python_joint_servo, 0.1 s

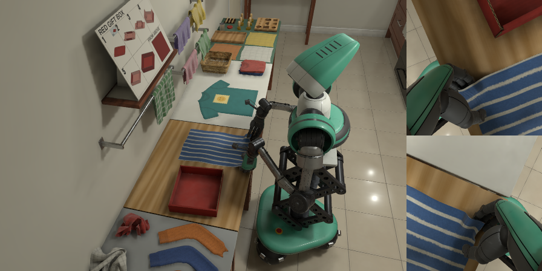R joints -4 27 -21 140 20 -102 141, 339 -107 34, 32 68 -66, -3 -69 -72, 39, tips 15 19 124, 21 74 125, 5 72 124, -12 74 121, -28 77 109. L joints -1 28 -24 139 21 -101 144, 344 101 34, 33 -68 -66, 4 -69 73, 39, tips 15 -19 125, 20 -75 125, 4 -71 124, -12 -73 121, -27 -77 109. Torso joints 256. Base. Camera 193 1238 1303, 22 -70 -68, -97 -25 -6
right.servo_j([-0.069, 0.470, -0.370, 2.439, 0.354, -1.776, 2.469])
right.gripper.move(0.039)
right.move_thumb(0.015, 0.019, 0.124)
right.move_index(0.021, 0.074, 0.125)
right.move_middle(0.005, 0.072, 0.124)
right.move_ring(-0.012, 0.074, 0.121)
right.move_little(-0.028, 0.077, 0.109)
left.servo_j([-0.022, 0.491, -0.412, 2.419, 0.372, -1.771, 2.522])
left.gripper.move(0.039)
left.move_thumb(0.015, -0.019, 0.125)
left.move_index(0.020, -0.075, 0.125)
left.move_middle(0.004, -0.071, 0.124)
left.move_ring(-0.012, -0.073, 0.121)
left.move_little(-0.027, -0.077, 0.109)
torso.move(0.256)
base.move(0.000, 0.000, 0.000)

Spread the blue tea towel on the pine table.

right.servo_j([-0.075, 0.474, -0.363, 2.434, 0.357, -1.763, 2.462])
right.gripper.move(0.046)
right.move_middle(0.005, 0.088, 0.127)
right.move_ring(-0.013, 0.082, 0.122)
left.servo_j([-0.032, 0.497, -0.406, 2.414, 0.374, -1.757, 2.514])
left.gripper.move(0.047)
left.move_thumb(0.015, -0.019, 0.124)
left.move_middle(0.003, -0.087, 0.126)
left.move_ring(-0.013, -0.084, 0.122)
torso.move(0.255)
